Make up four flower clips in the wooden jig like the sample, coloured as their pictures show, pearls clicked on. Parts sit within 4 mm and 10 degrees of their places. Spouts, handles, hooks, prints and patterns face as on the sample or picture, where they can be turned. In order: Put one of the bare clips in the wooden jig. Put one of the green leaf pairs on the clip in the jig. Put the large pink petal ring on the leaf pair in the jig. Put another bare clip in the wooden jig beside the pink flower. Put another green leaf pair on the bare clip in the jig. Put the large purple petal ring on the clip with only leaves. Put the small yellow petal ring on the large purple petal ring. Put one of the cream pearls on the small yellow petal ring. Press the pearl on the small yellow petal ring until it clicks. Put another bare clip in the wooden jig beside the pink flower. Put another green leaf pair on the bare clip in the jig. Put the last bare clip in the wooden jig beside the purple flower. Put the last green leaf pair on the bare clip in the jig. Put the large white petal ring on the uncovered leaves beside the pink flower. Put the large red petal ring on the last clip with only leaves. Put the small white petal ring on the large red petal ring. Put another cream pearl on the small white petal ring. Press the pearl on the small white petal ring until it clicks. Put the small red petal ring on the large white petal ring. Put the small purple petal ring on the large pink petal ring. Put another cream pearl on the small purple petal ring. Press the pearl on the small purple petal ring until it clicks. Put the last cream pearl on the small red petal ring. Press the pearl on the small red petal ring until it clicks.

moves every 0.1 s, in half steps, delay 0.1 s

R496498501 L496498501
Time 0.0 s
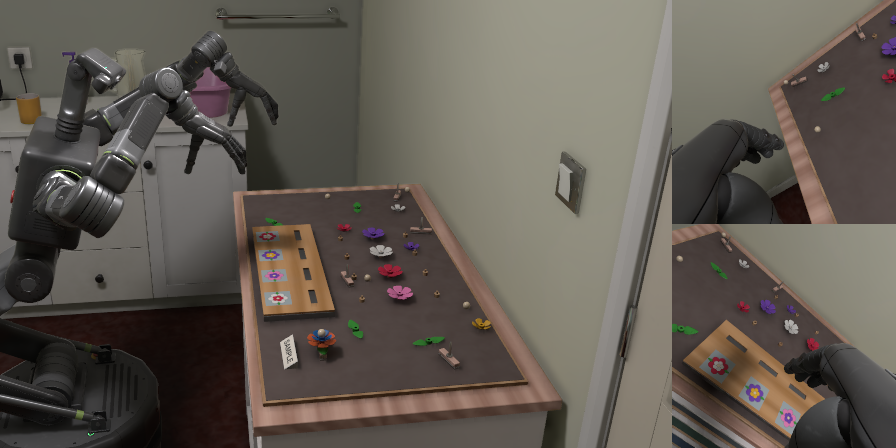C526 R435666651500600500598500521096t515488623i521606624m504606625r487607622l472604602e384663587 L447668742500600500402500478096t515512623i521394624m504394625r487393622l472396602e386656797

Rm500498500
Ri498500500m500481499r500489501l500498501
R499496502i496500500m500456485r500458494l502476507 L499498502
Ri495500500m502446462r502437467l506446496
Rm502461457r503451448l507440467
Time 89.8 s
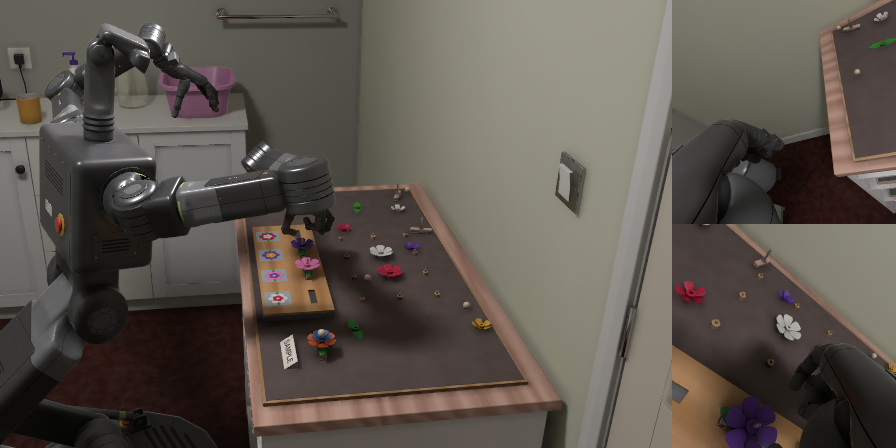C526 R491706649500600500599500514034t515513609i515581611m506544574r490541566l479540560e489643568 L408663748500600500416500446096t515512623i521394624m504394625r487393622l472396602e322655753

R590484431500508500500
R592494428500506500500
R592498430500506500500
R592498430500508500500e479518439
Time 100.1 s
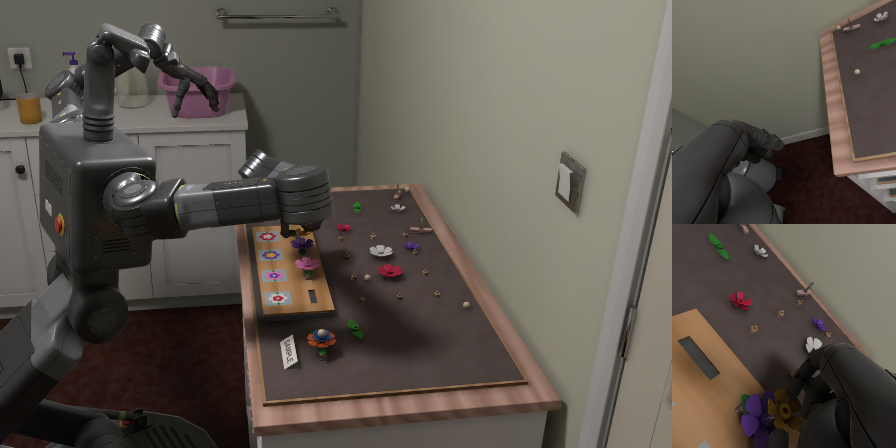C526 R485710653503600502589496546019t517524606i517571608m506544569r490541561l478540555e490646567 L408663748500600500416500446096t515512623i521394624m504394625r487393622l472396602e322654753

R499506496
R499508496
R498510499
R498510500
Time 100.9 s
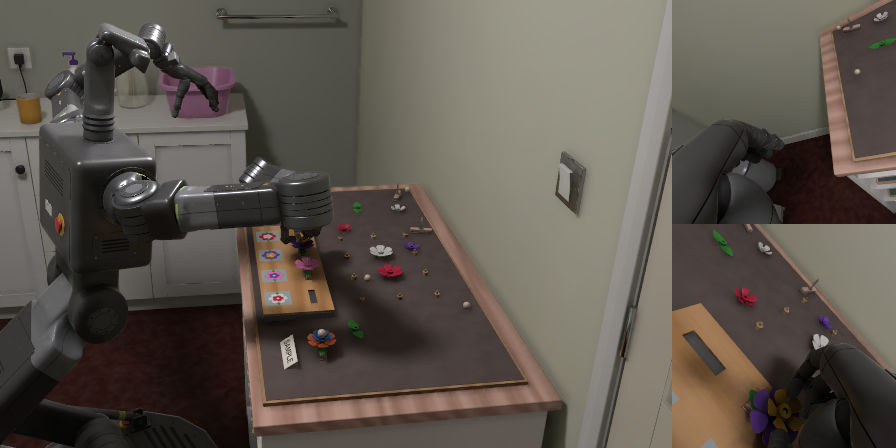C526 R485714653503600504588496547018t517524606i517571608m506544569r490541561l478540555e490649567 L408663748500600500416500446096t515512623i521394624m504394625r487393622l472396602e322654753

R500506498
hold
R500500498
hold
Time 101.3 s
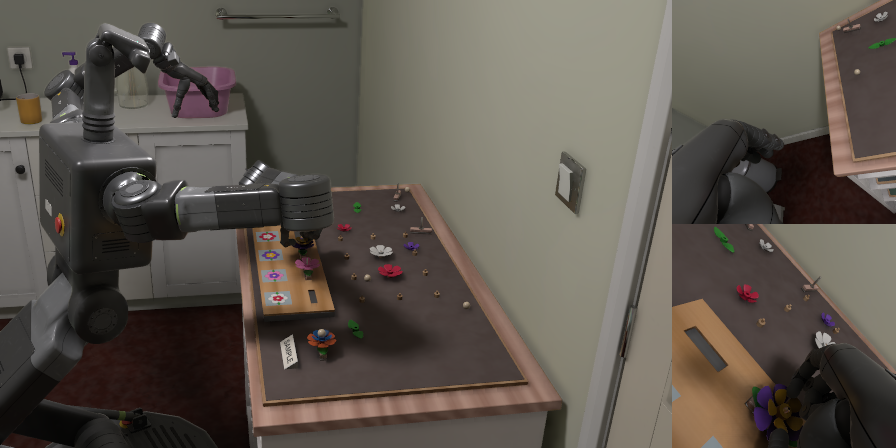C526 R485715653503600504588496547018t517524606i517571608m506544569r490541561l478540555e490649567 L408663748500600500416500446096t515512623i521394624m504394625r487393622l472396602e322654753

hold
R500498498
Rt500498500i500501500m500500502r500500502l501500502
Rt499495500i499504500m500500504r500499505l501499504
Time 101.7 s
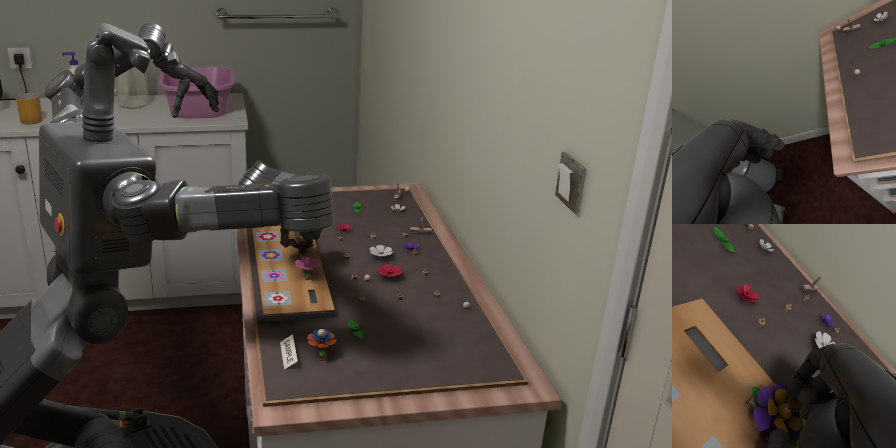C526 R485715653503600504588496547019t517524606i517571607m506544569r490541561l478540555e490649567 L408663748500600500416500446096t515512623i521394624m504394625r487393622l472396602e322654753

Rt499494500i499505500m500500505
Rt500496500l500500502
Rl500500501
hold
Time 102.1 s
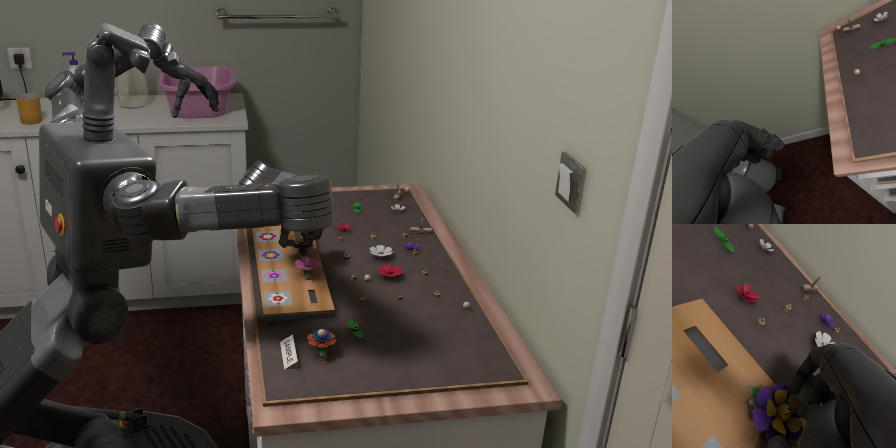C526 R485715653503600504588496547027t516518606i516576608m506544574r490540566l479539559e490649567 L408663748500600500416500446096t515512623i521394624m504394625r487393622l472396602e322654753

R501490498
R503476497
R512460491500506500500
R529450483500514500500
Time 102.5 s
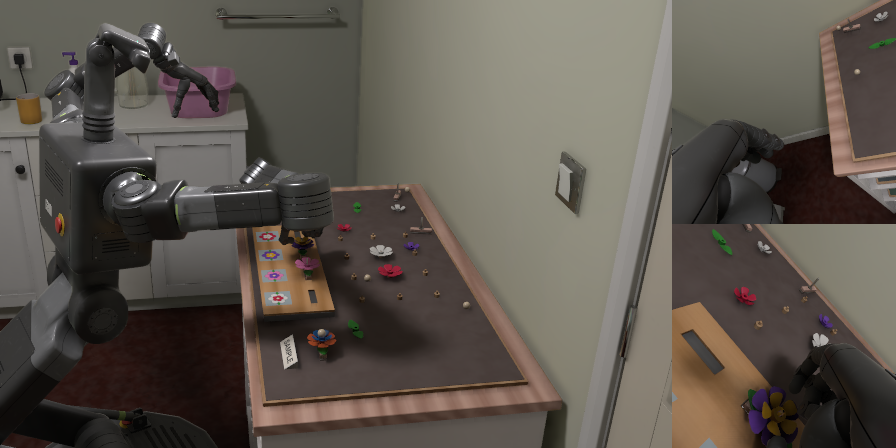C526 R486711652503600504589496546027t516518606i516576608m506544574r490540566l479539560e490648566 L408663748500600500416500446096t515512623i521394624m504394625r487393622l472396602e322654753

R551450471500524500500
R574458459500532500500e489484464
R589472450500536500500e486492460
R596486446500538500500e489500464
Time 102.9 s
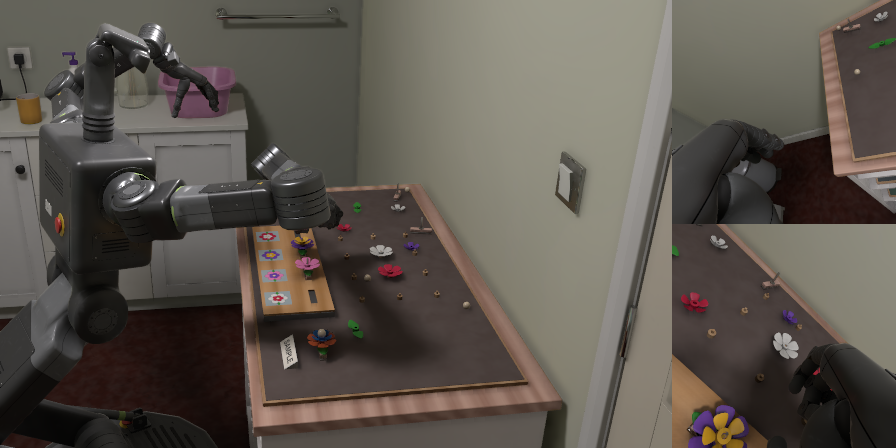C526 R499703645503600503596496528027t516518606i516576608m506544574r490540566l479539560e487645559 L408663748500600500416500446096t515512623i521394624m504394625r487393622l472396602e322654753

R600494445500540502500
R598496447500540502500
R598498445500540500500
R598498445498540500500
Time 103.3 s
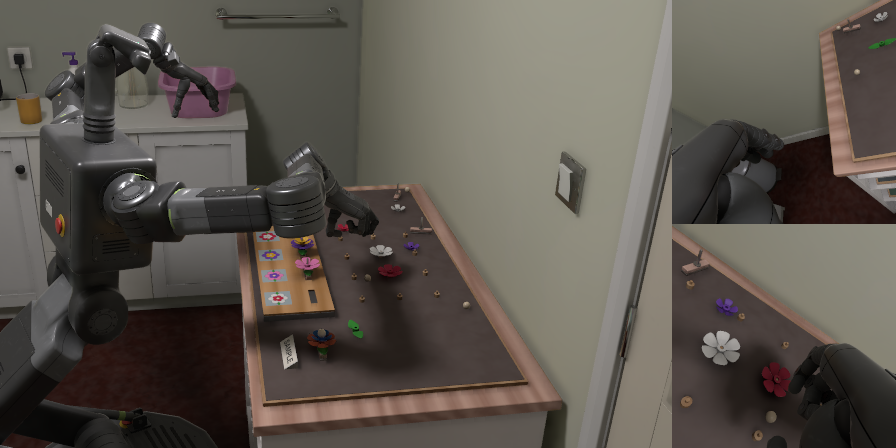C526 R519703635502600503600498500027t516518606i516576608m506544574r490540566l479539560e486647554 L409663748500600500416500446096t515512623i521394624m504394625r487393622l472396602e322655753

R598498445498538500500
R598498447500538500500
R596498448500540500500e506500515
R596498448500540500500e508496525
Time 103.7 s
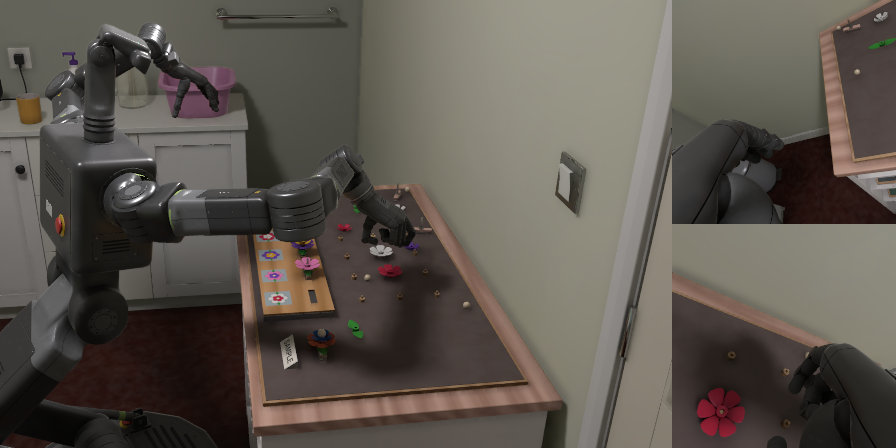C526 R539703624502600502596499474027t516518606i516576608m506544574r490540566l479539560e487648555 L409663748500600500416500446096t515512623i521394624m504394625r487393622l472396602e322655753

R596496448498538500500
R598498445500538500500
R596502446500540500500
R596510448500540500500
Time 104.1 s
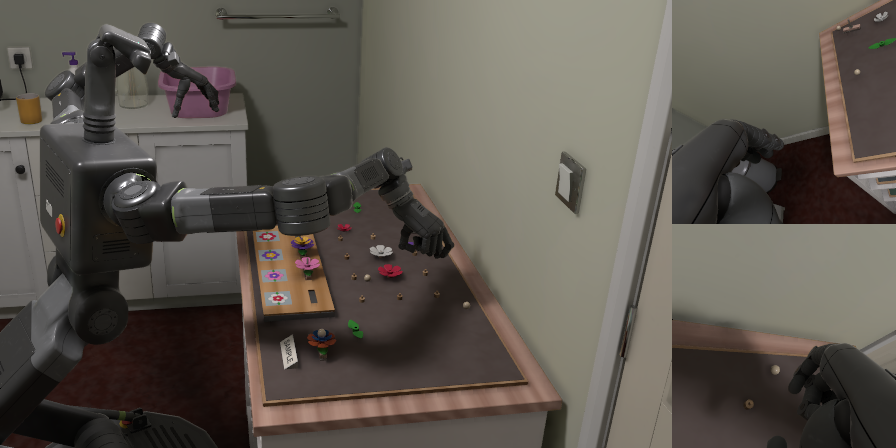C526 R558703614501600501586500449027t516518606i516576608m506544574r490540566l479539560e489648562 L409663748500600500416500446096t515512623i521394624m504394625r487393622l472396602e322655753

R589524452498538500500
R576542459498536499500
R556556470500532498500
R533562484500528498500
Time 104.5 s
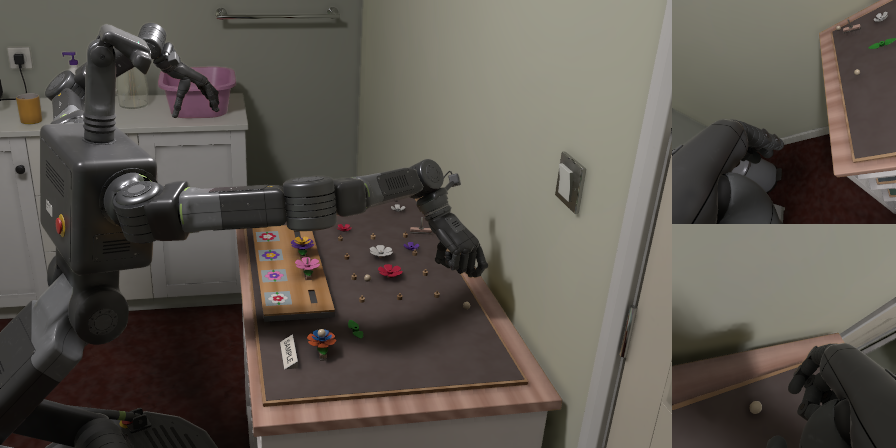C526 R574711605500600500571500429027t516518606i516576608m506544574r490540566l479539560e492654575 L409663748500600500416500446096t515512623i521394624m504394625r487393622l472396602e322655753

R515556492500520498500
R504544499500512500500
R500528498500506500500
hold
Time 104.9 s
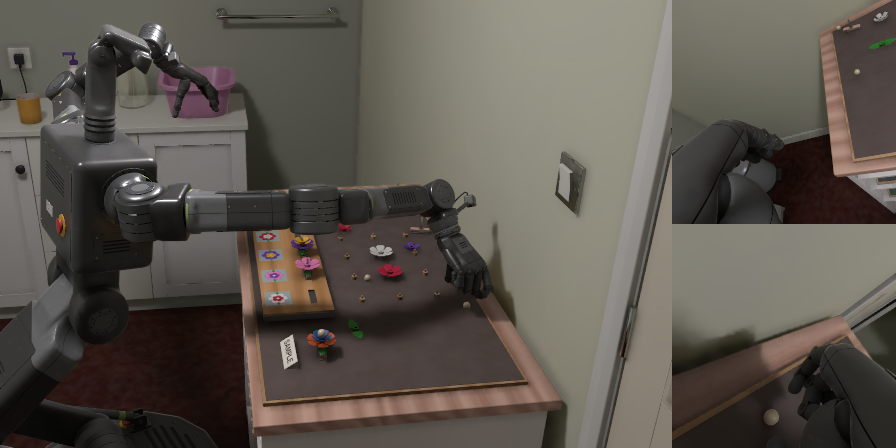C526 R576720605500600500563500422027t516518606i516576608m506544574r490540566l479539560e493660582 L409663748500600500416500446096t515512623i521394624m504394625r487393622l472396602e322655753

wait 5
R498498500
hold
hold
hold
R499506496t501504500i501495500
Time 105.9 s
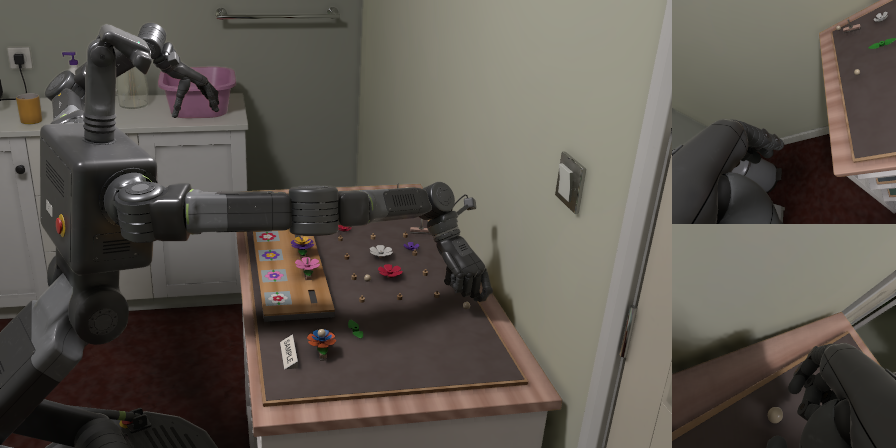C526 R576721605500600500563500422027t516518606i516576608m506544574r490540566l479539560e493660582 L409663748500600500416500446096t515512623i521394624m504394625r487393622l472396602e322655753

R500516492
R500520490t500504500i500495500
R501520487i500495500
R500516492
